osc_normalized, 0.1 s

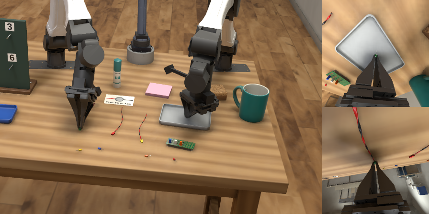R 481 -212 14, 62 -12 -77, 21 98 1, 6. L 426 101 16, -3 1 -100, -43 90 2, 4. Camera 1660 -197 742, -86 15 -49, 13 99 8

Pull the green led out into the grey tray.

[0.000, 0.000, 0.000, 0.000, 0.000, 0.000, 0.58, -0.005, 0.004, 0.001, 0.004, 0.006, -0.001, 0.50]
